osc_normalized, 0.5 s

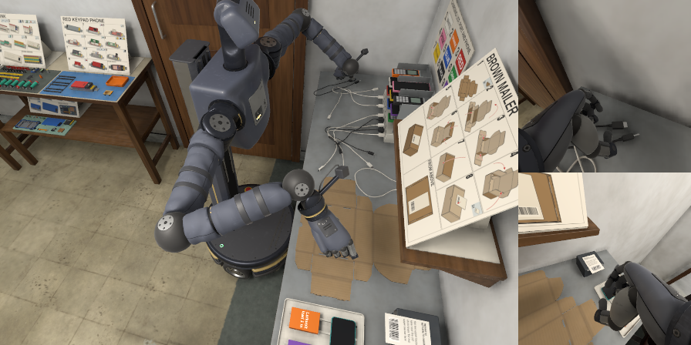R 499 -399 1048, 24 24 -94, 71 -71 0, 13, tips 17 28 106, 17 67 108, 6 43 74, -10 40 66, -22 39 60. L 347 684 815, 31 43 -84, 81 -59 0, 25, tips 17 -19 106, 16 -75 108, 6 -43 74, -10 -41 66, -22 -39 59. Base. Camera 471 -806 1804, -27 58 -77, 93 35 -6

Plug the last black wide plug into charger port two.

[0.000, 0.000, 0.000, 0.000, 0.000, 0.000, 0.73, 0.000, 0.000, 0.000, 0.000, 0.000, 0.000, 0.000, 0.000, 0.000, 0.000, 0.000, 0.000, 0.000, 0.000, 0.000, 0.040, 0.052, -0.086, 0.001, 0.001, -0.221, 0.63, -0.001, -0.024, 0.000, 0.011, 0.052, 0.004, 0.000, 0.000, 0.000, 0.000, 0.000, 0.000, 0.000, 0.000, 0.000, 0.000, 0.000, 0.000]
